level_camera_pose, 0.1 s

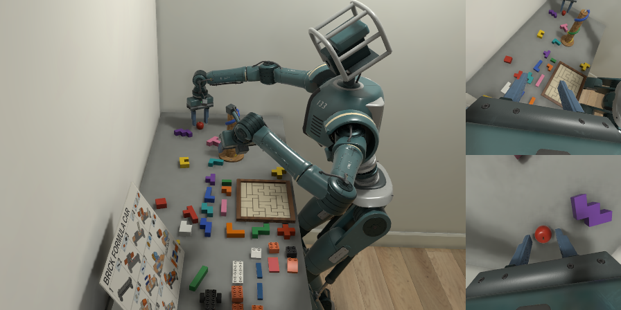R -113 1100 2191, 0 100 0, -87 0 -49, 48. L 23 829 1477, -23 71 67, 94 0 33, 62. Base. Camera 1135, 2 50 87, 100 -3 0
R472775798500600500413500451048 L506707619477571567594500533062 B500500500

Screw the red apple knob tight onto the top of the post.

R472778798
